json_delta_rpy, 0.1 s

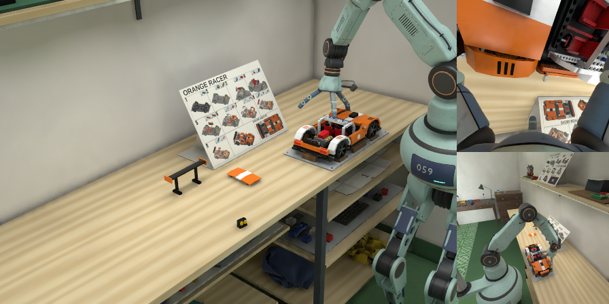R -34 -463 78, 24 5 -97, 94 -26 22, 142, tips 0 -110 127, 96 55 129, -96 55 129. Base. Camera 1649 602 928, -65 -61 -45, -67 74 -5

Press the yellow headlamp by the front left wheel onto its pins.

{"arm": {"position": {"x": 0.8, "y": -0.1, "z": -1.9}, "rotation": {"roll": -0.4, "pitch": -0.7, "yaw": 0.0}}}
